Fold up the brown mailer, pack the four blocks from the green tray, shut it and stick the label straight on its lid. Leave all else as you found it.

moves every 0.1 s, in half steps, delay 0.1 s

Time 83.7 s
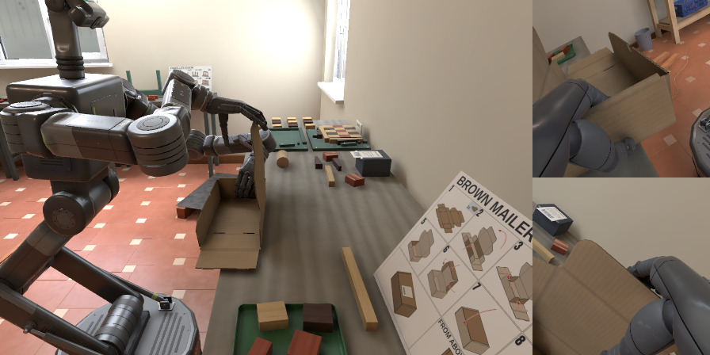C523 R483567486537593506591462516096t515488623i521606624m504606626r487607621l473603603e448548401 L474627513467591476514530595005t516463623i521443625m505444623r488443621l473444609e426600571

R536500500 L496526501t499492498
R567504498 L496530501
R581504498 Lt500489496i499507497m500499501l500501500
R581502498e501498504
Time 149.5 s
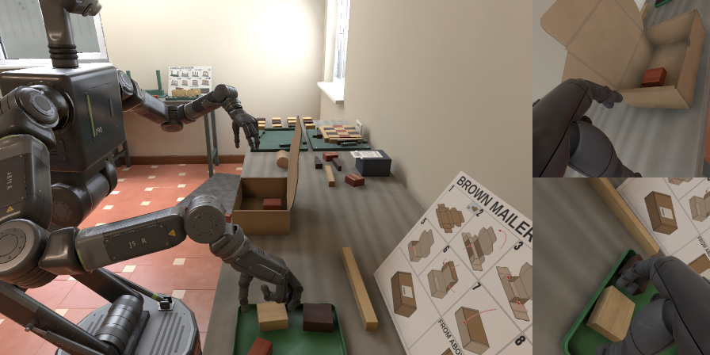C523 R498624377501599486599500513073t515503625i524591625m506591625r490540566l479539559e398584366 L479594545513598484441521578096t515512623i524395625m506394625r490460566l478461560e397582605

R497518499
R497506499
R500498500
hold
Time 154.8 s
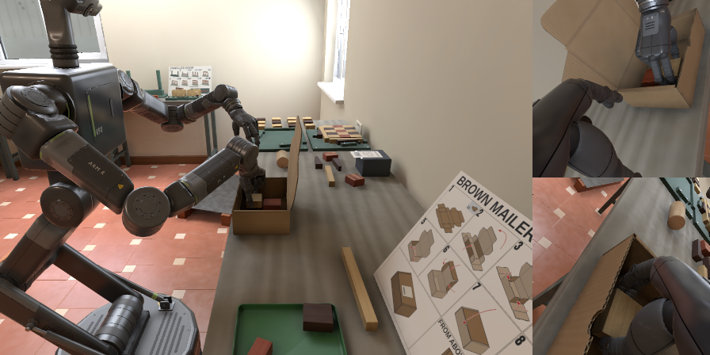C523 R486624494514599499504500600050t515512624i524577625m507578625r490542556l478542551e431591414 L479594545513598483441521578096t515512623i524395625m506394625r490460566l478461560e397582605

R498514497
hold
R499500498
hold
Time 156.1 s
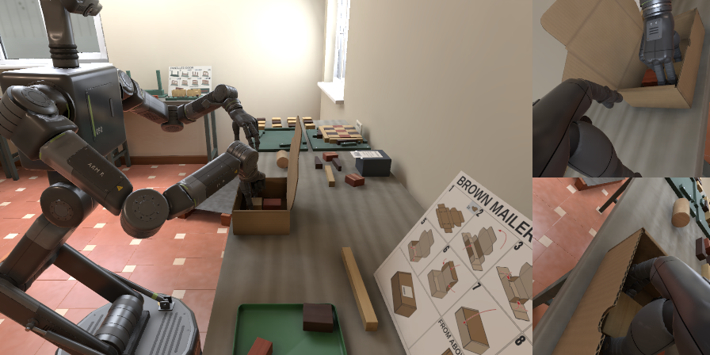C523 R486627493514599499504500600050t515512624i524577625m507578625r490542556l478542551e430592414 L479594545513598483441521578096t515512623i524395625m506394625r490460566l478461560e397582605

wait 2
Rt501523496i499489498m499489497r500501500
Rt500509499i500496499m500496499
Rt500499500i500501500m500501500r500499500
Rt500499500i500501500r500499500
Rt500499500i500502500m500502500
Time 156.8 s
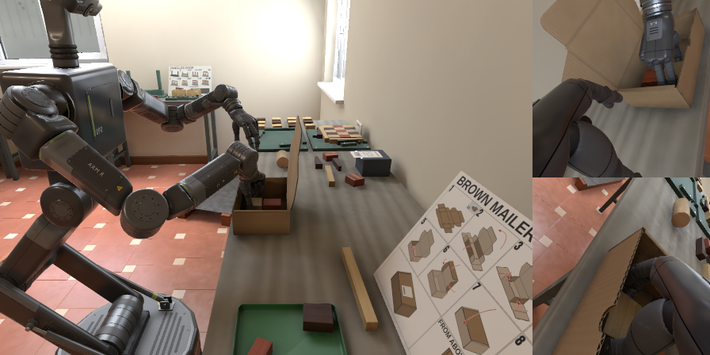C523 R486627493514599499504500600054t515510624i524578625m507579625r490542556l478542551e430592414 L479594545513598483441521578096t515512623i524395625m506394625r490460566l478461560e397582605

Rt500498500i500502500m500502500
Rt500496500i500506500m500506500r500500501l500500501
Rt500493500i500509500m500508500r500499502l500498504
Rt500496500r500499506l500499503
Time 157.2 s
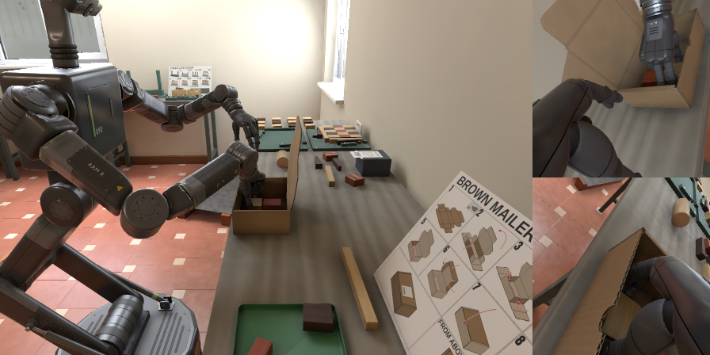C523 R486627493514599499504500600061t515507624i524583625m507583626r490542556l478542551e430592414 L479594545513598483441521578096t515512623i524395625m506394625r490460566l478461560e397582605

Rt500499500l500499504
hold
Rr500500502l501498504
R499494498r500500502
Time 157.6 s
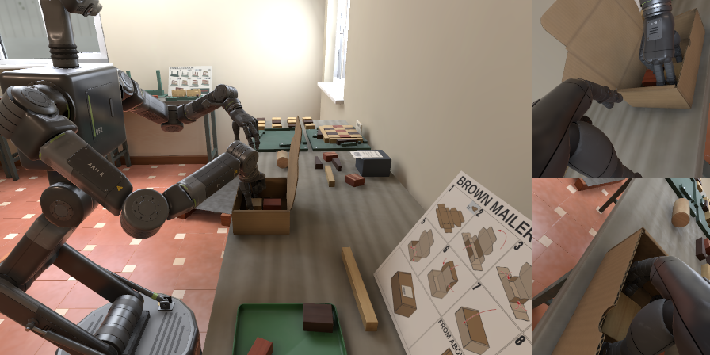C523 R486627493514599499504500600069t515505624i524589625m507588625r490541562l478540556e430592414 L479594545513598483441521578096t515512623i524395625m506394625r490460566l478461560e397582605

R499476498r500500502l501499503
R499454498r500500502
R499442498r500500502
R498436497
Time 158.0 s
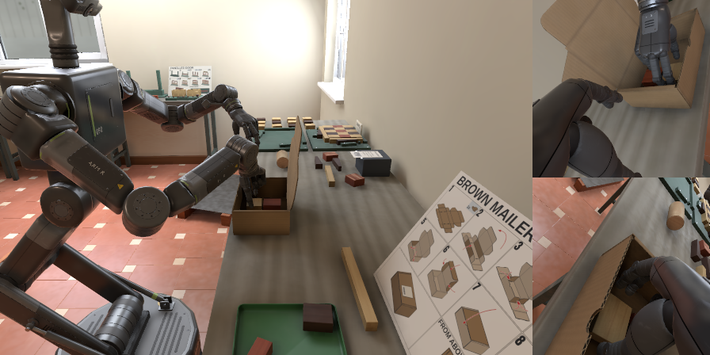C523 R486621494514599499504500600069t515505624i524589625m507588625r490540565l479539559e431591414 L479594545513598483441521578096t515512623i524395625m506394625r490460566l478461560e397582605

R497418492500502500500r500500501
R496398481500506500500
R494412446500516500500
R493446408501526502500
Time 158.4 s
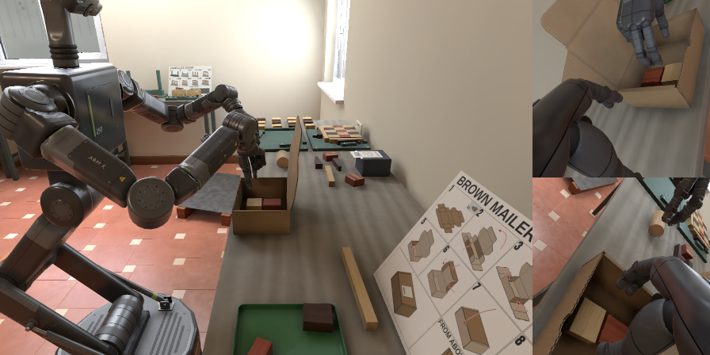C523 R486603491514599499507500600069t515505624i524589625m507588625r490540566l479539559e435585413 L480594545513598483441521578096t515512623i524395625m506394625r490460566l478461560e397582605

R493474384501534502500
R493484376500538500500
R494490378498538501500
R497494381498536501500
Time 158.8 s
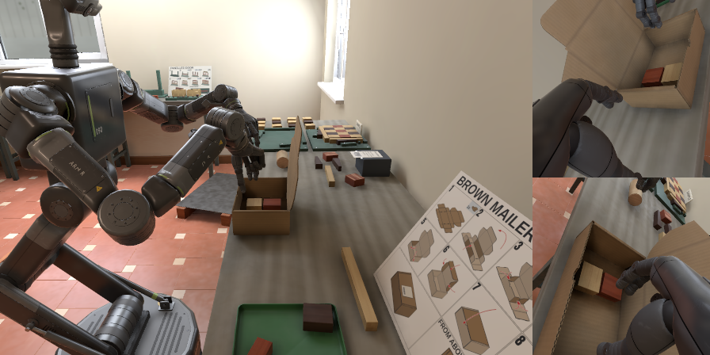C523 R485598467514599496532500595069t515505624i524589625m507588625r490540566l479539559e429584396 L479594545513598483441521578096t515512623i524395625m506394625r490460566l478461560e397582605

R504496378500540500500
R515500381500542500500
R531504382500546500500
R544506388500548500500
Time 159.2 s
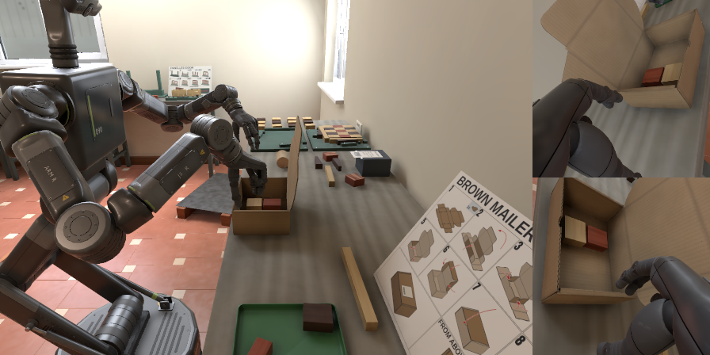C523 R487598442511599492558500582069t515505624i524589625m507588625r490540566l479539559e419584381 L479594545513598483441521578096t515512623i524395625m506394625r490460566l478461560e397582605

R553508389498548501500
R555508392498548501500
R555510392499550498500
R555510392499550498500
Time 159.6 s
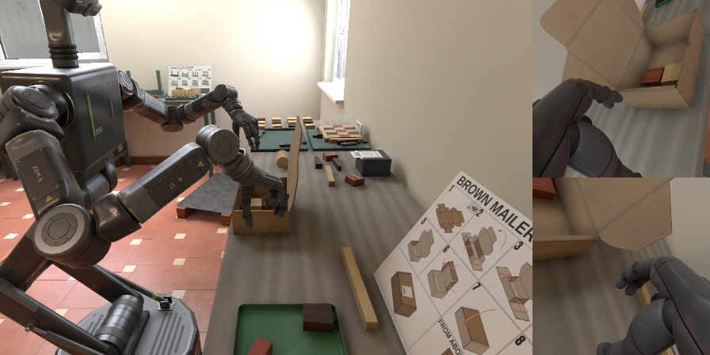C523 R497599422508599489580500561069t515505624i524589625m507588625r490540566l479539559e414581375 L479594545513598483440521578096t515512623i524395625m506394625r490460566l478461560e397582605

R555510392499548498500
R554508395499548498500
R555508392500548500500
R556508394500548500500
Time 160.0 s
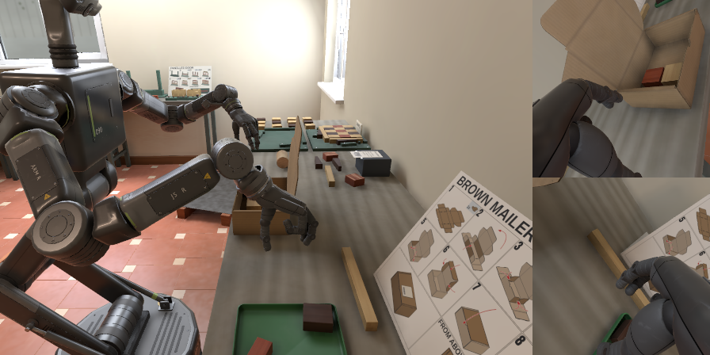C523 R510602397503599487597500525069t515505624i524589625m507588625r490540566l479539559e415579374 L479594545513598483441521578096t515512623i524395625m506394625r490460566l478461560e397582605

R556508394497548499500
R552508399497548499500
R534506433499532498500
hold
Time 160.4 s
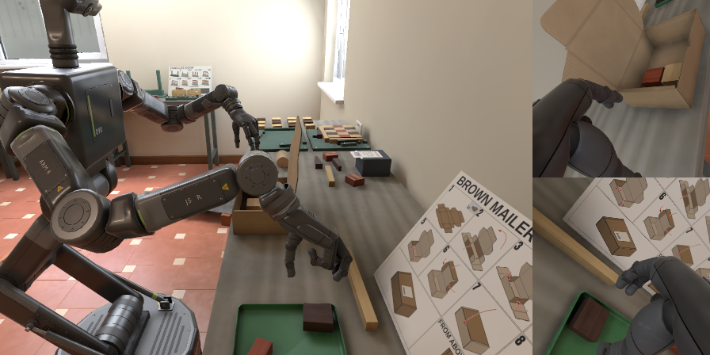C523 R521604375498599487600501491069t515505624i524589625m507588625r490540566l479539559e422575377 L480594545513598484440521578096t515512623i524395625m506394625r490460566l478461560e397582605

hold
R498496501
hold
hold
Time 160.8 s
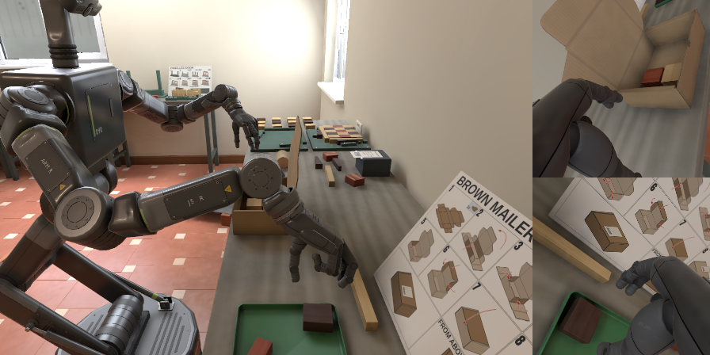C523 R522604374498599487599500489069t515505624i524589625m507588625r490540566l479539559e423575378 L479594545513598483441521578096t515512623i524395625m506394625r490460566l478461560e397582605

hold
hold
R497498502
hold
R498498501
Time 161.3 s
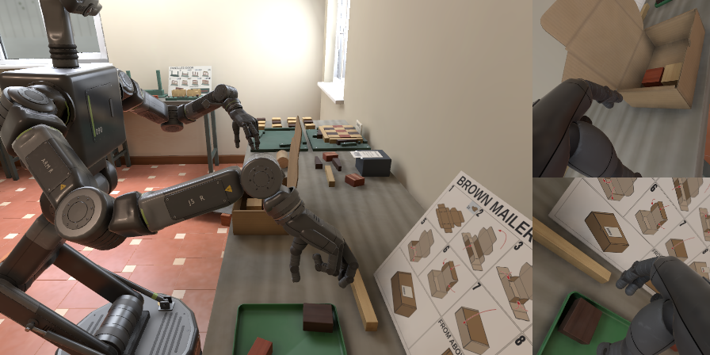C523 R522605374498599487599500489069t515505624i524589625m507588625r490540566l479539559e423575378 L480594545513598483441521578096t515512623i524395625m506394625r490460566l478461560e397582605

hold
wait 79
R496526501t500498500i500502500m500503500
R494554502
R491568501500498500500
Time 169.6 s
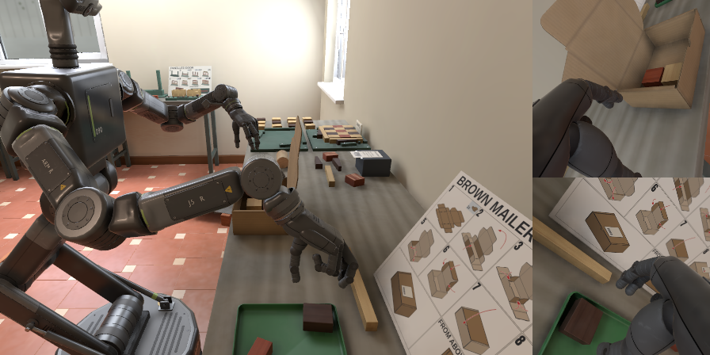C523 R522606374498599486599500489070t515505624i524589625m507589625r490540566l479539559e423575379 L479594545513598483441521578096t515512623i524395625m506394625r490460566l478461560e397582605

R493564500
R496548501
R498532501
R498524501
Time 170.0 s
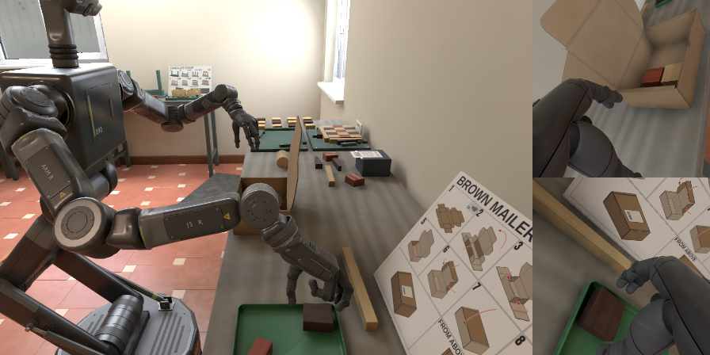C523 R521620374498599487600500490073t515503624i524590625m507591625r490540566l479539559e420580380 L479594545513598483441521578096t515512623i524395625m506394625r490460566l478461560e397582605

R496522501
R493514500
R490508500
R488504501
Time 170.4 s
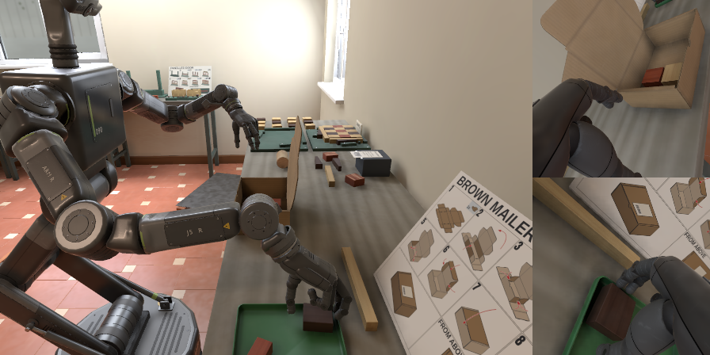C523 R521625375498599486600500490073t515503624i524590625m507591625r490540566l479539559e419582380 L480594545513598483441521578096t515512623i524395625m506394625r490460566l478461560e397582605

R488504501
R489506502
R491508501
hold
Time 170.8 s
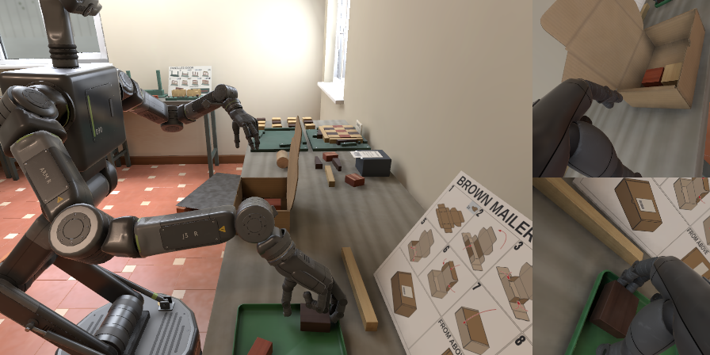C523 R519626375499599486600500490073t515503624i524591625m507591625r490540566l479539559e417583379 L479594545513598484440521578096t515512623i524395625m506394625r490460566l478461560e397582605

R497500499
hold
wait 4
R500498500t500501500i500498500m500499500
R503498501t500505500i500495500m500495500
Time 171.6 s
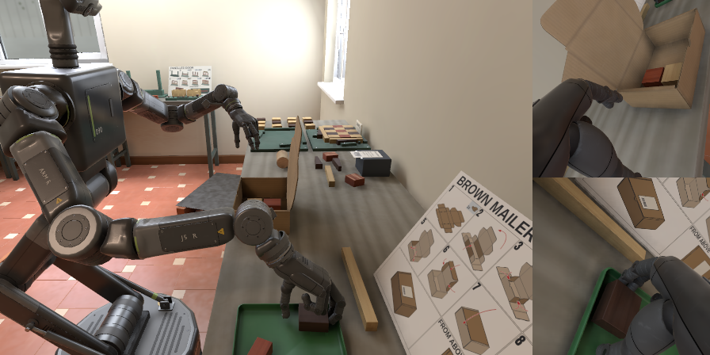C523 R518627375498599486600500490073t515503624i524591625m507591625r490540566l479539559e417584379 L480594545513598483441521578096t515512623i524395625m506394625r490460566l478461560e397582605

Ri500495500
R503498501t500504500i500495500m500495500
R502498499t500504500i500495500m500495500
R502496499t500504500i500495500m500495500
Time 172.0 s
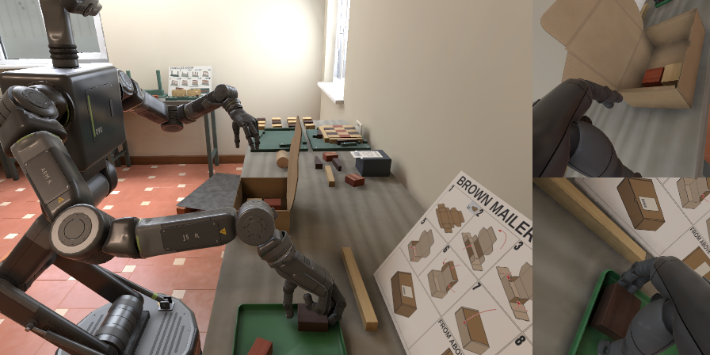C523 R519627375499599486600500490062t515508624i524585625m507586625r490540566l479539559e418584380 L480594545513598483441521578096t515512623i524395625m506394625r490460566l478461560e397582605

R502498499t500504500i500495500m500495500
R503498501t500504500i500495500m500495500
Rt500504500i500495500m500495500
Rt500501500i499500500m500499500
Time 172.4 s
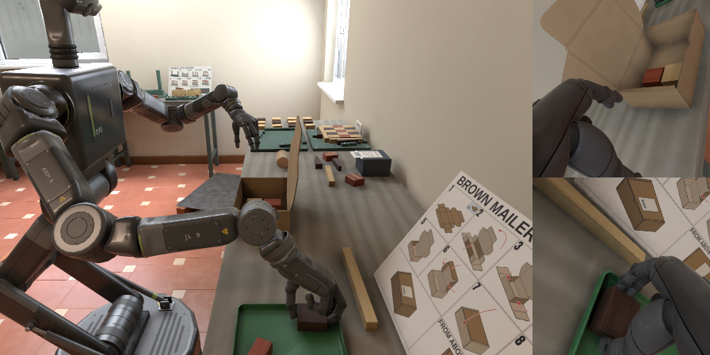C523 R520627375498599486600500490054t515511625i524579625m507580626r490540566l479539559e419583381 L480594545513598483441521578096t515512623i524395625m506394625r490460566l478461560e397582605

Rt500510499i499496500m500496499r500500499l500500499
Rt501521497i499492499m499492498r500500497l501500497
Rt502527495i499487498m499488497
Rr500500497l501501497
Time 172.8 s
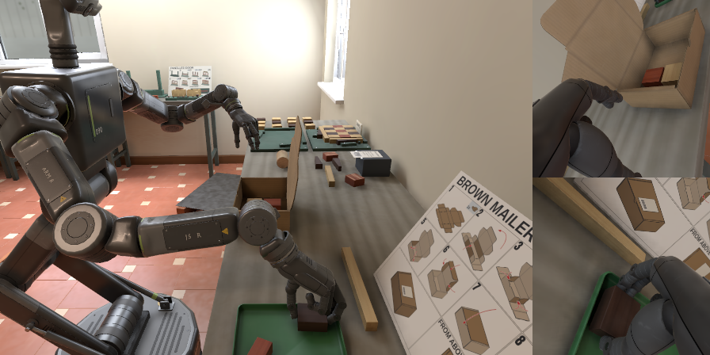C523 R520627375498599486600500490051t515513624i523579625m506580625r490540564l479539558e419583381 L480594545513598483441521578096t515512623i524395625m506394625r490460566l478461560e397582605

Rt502527495i499485498m500485496r500500497l501501497
R496496498
Rr500500497l500500498
Rl500500498
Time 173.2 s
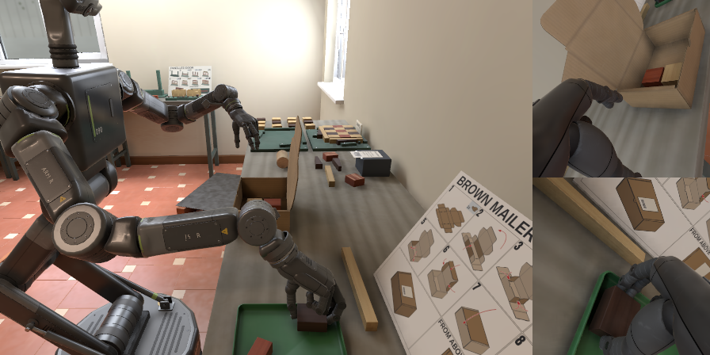C523 R520627374498599486600500490050t515513624i524578625m506579625r490540560l479540554e418583380 L480594545513598483441521578096t515512623i524395625m506394625r490460566l478461560e397582605

Rr500501497l500500498
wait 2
Rr499501499l500501499
hold
R500492500
R500474500r500501499l500501499
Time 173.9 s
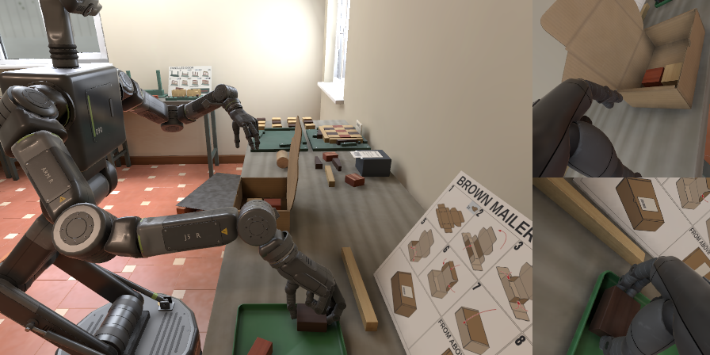C523 R520627374499599486600500490050t515513624i524578625m506579625r490542557l479541552e418583380 L479594545513598483441521578096t515512623i524395625m506394625r490460566l478461560e397582605

R498446501
R497410502500498500500
R490394517500490500500
R476408550500472500500e493476476
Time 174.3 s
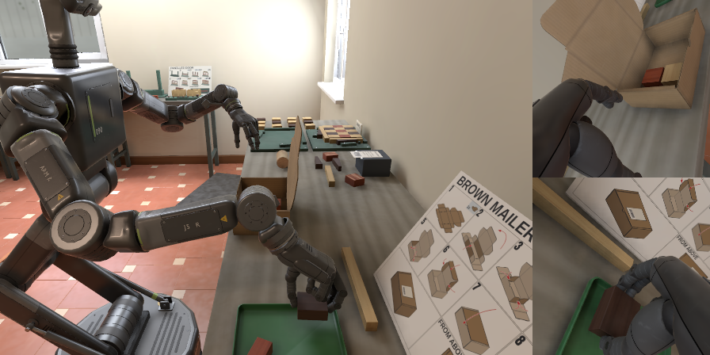C523 R520617375499599486600500491050t515513624i524578625m506579625r490542556l478542551e419580379 L480594545513598484441521578096t515512623i524395625m506394625r490460566l478461560e397582605

R465436584500454500500e485488479
R458464601500444500500
R455482608500442500500
R452488610501440502500
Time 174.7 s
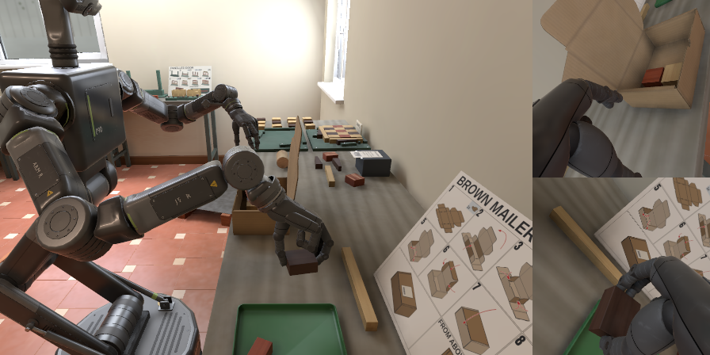C523 R514603389503599486598499519050t515513624i524578626m506579625r490543556l478542551e417578374 L479594545513598484441521578096t515512623i524395625m506394625r490460566l478461560e397582605

R451488613501438502500
R453488612501438502500
R454488614501438502500
R455486611501438502500
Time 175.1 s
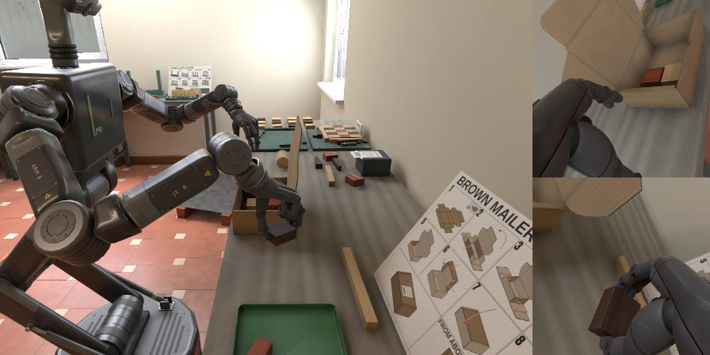C523 R504600412508599488581500558050t515513624i524578626m506579625r490543556l478542551e415579375 L479594545513598483441521578096t515512623i524395625m506394625r490460566l478461560e397582605

R456486612503438501500
R457488611502438499500
R465490616502440499500
R482494619501446502500
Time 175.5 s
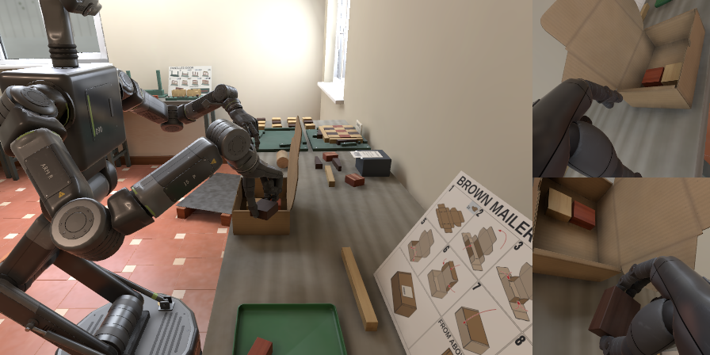C523 R496598432512599492553500585050t515513624i524578626m506579625r490543556l478542551e420581380 L479594545513598483441521578096t515512623i524395625m506394625r490460566l478461560e397582605

R501502623501452502500
R521512619500460500500
R532530604500468500500
R534562571502478499500t501527495m499487497
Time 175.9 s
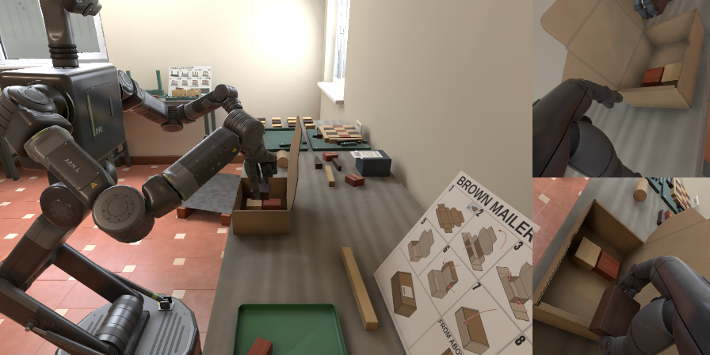C523 R495599460514599497515501599050t515513624i524578626m506579625r490543556l478542551e431580395 L480594545513598484440521578096t515512623i524395625m506394625r490460566l478461560e397582605

R528586537502488499500
R514578510
R503558498
R498548497
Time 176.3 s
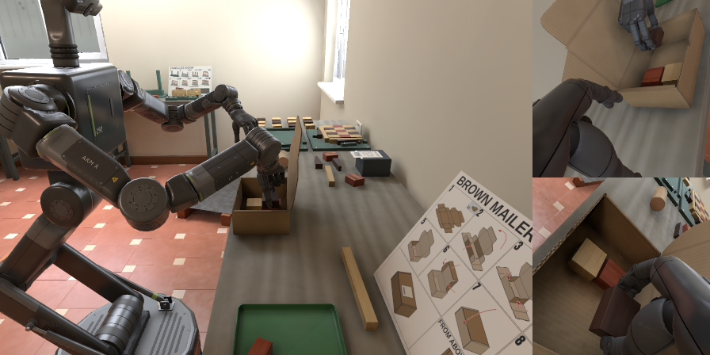C523 R501614471513599499504500600050t515513624i523578626m506579625r490543556l478542551e434583406 L480595545513598483440521578096t515512623i524395625m506394625r490460566l478461560e397582605

R497544499
R497532499
R498524497
R499520496
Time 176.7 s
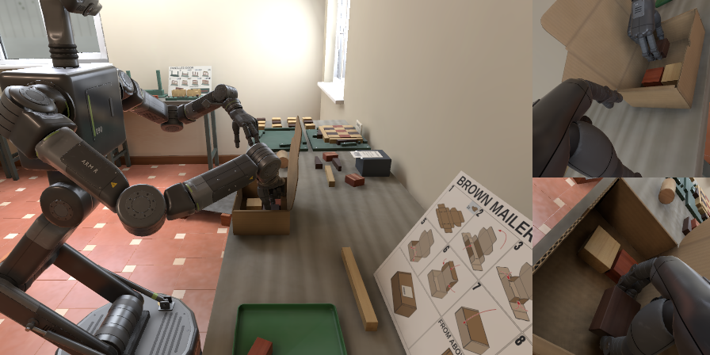C523 R500623471514599499504500600050t515513624i523578626m506579625r490543556l478542551e432586407 L479594545513598483441521578096t515512623i524395625m506394625r490460566l478461560e397582605

R499518498
hold
hold
R498498497
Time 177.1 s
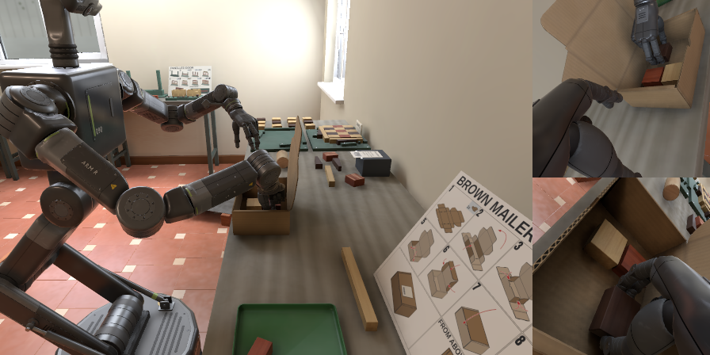C523 R501627471514599499504500600050t515513624i523578626m506579625r490543556l478542551e431588407 L479594545513598483440521578096t515512623i524395625m506394625r490460566l478461560e397582605

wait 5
Rt501525495i499487498m500488497
Rt500511499i500494499m500494499
Rt500499500i500501500m500501500
hold
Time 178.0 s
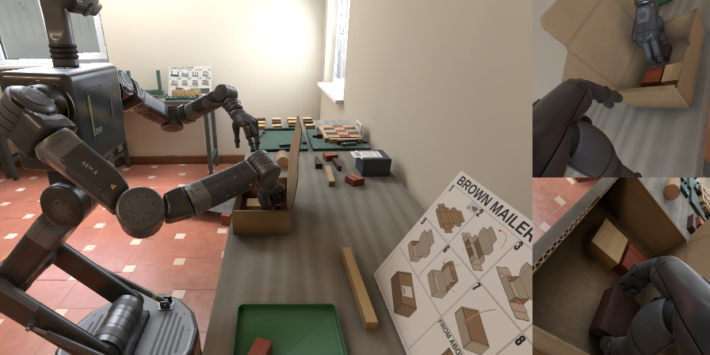C523 R500627471514599499504500600051t514513624i524578625m506579625r490543556l478542551e431588407 L479594545513598483441521578096t515512623i524395625m506394625r490460566l478461560e397582605

Rt500499500i500502500m500502500
Rt500499500i500502500m500502500
Rt500497500i500504500m500504500
Rt500493500i500508500m500508500r500500503l500499504
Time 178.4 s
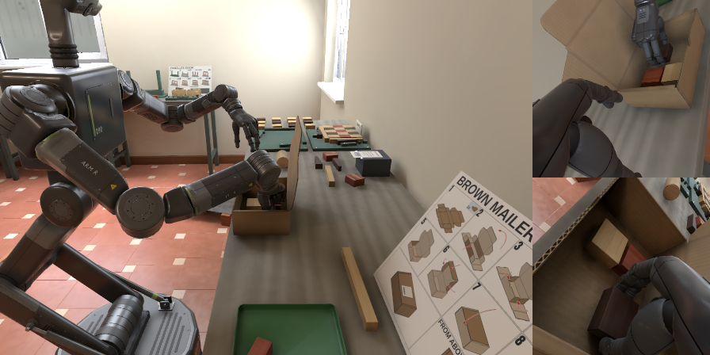C523 R501627471514599499504500600056t514510624i524581625m506581625r490543556l478542551e431588407 L479594545513598483441521578096t515512623i524395625m506394625r490460566l478461560e397582605

Rt500495500m500506500r500499504l500499503
Rr500498507l501498505
Rl500500503
Rr500501503l500500503
